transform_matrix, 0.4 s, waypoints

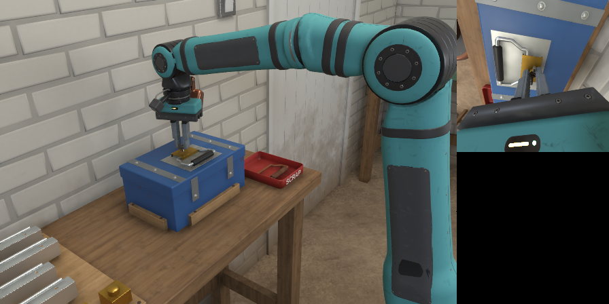R 699 1 163, 0 0 -100, 91 40 0, 13. Camera -47 669 603, 60 -68 -43, -76 -64 -4
matrix: -0.404 0.915 -0.001 0.699 0.915 0.404 -0.003 0.001 -0.003 -0.002 -1.000 0.163; gripper: 0.013

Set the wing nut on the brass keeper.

matrix: -0.404 0.915 -0.001 0.699 0.915 0.404 -0.003 0.001 -0.003 -0.002 -1.000 0.160; gripper: 0.000
